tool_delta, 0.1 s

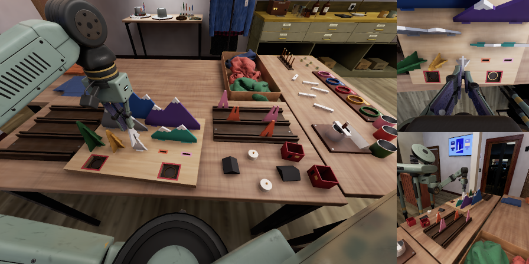R -216 300 319, 0 100 0, 99 0 -13, 5. Base. Camera 1309, 0 73 68, 100 0 0

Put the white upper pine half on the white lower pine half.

R501500523500500500495
